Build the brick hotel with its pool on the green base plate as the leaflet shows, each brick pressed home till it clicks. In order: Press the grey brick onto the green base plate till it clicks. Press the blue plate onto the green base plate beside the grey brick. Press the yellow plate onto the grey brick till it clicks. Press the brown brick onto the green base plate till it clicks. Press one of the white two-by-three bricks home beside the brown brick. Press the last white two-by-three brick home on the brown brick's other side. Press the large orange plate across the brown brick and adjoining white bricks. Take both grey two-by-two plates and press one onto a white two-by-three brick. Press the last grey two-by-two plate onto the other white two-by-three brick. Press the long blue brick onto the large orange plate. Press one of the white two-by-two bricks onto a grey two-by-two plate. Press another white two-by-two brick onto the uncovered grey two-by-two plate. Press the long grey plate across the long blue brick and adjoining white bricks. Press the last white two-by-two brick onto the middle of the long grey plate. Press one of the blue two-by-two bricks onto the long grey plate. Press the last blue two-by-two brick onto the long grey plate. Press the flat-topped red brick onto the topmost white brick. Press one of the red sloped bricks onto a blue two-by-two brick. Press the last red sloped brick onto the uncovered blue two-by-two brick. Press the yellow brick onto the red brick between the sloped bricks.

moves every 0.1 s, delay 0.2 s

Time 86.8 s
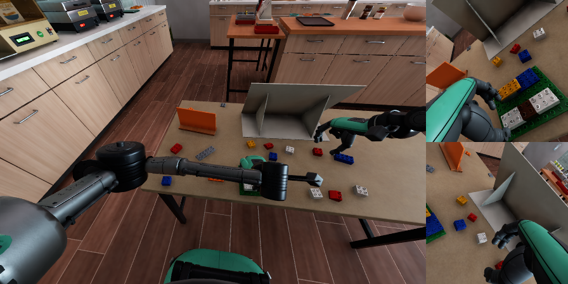C549 R595595329499600500466500594042t515518624i524575625m506575625r490540566l478539560e612576228 L532616310497600501497501400050t515493626i521411627m505444611r490460566l479461559e448570294 E507540

hold
Lm500500492
hold
L498501501t501494501i500503501m500500499
L486504505500501500500t500489501i500509501
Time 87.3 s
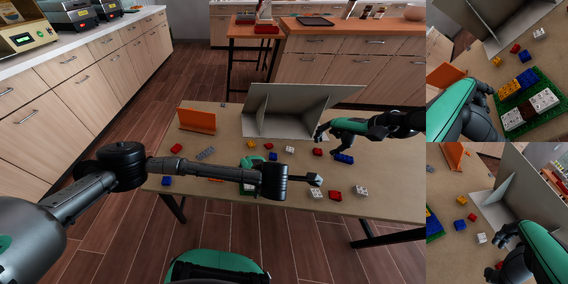C549 R595595329499600500466500594042t515518624i524575625m506575625r490540566l478539560e612576228 L533616310497600501497501400070t515512623i515397625m506456575r490460566l479461559e448570294 E507540

L471509510500503499500t500487501i500512501
L458512515499504499500t500489498i500510498
L452514518499504499500t500489492i500509491e446493495
L451515519499504499500t500489487i500509487e446489492
L454514517500504499500t501487496i500508501m500500499r500500499e450489489
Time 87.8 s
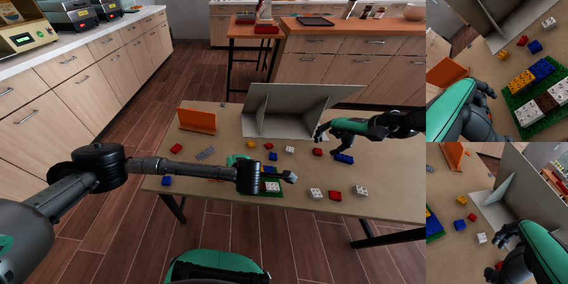C549 R595595329499600500466500594042t515518624i524575625m506575625r490540566l478539560e612576228 L520620315498600500493500400047t515496624i515411625m506456574r490460566l479461559e436570294 E507540

L463511513500503499500t500501499i500499498m500501500r501500500
L473508510500503499500t500500496i500501496m500500501r501500500
L486504506t500492495i501510494m500500499r500500499l500500499
L495501502t500502498i500499498m500499500r499500500l500501500
Lt500499500i500501499
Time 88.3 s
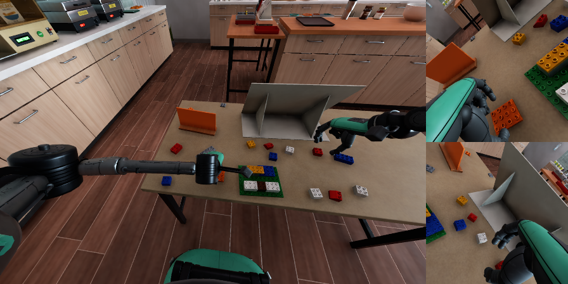C549 R595595329499600500466500594042t515518624i524575625m506575625r490540566l478539560e612576228 L500626323500600500486500401034t515487614i515419615m506457574r491460566l479461559e413565289 E507540

Lt500494499i501507497m500500498r500500498l500500499
L500501500t500500499i500499500m500501500r500500501l500500501
L499510502500499500500t500495498i500504498m500501498r500500499l500499499
L499520502t500506498i499493498m500500502r500500501l500500501
L500522501t500501499i500499499m500499500l501500500
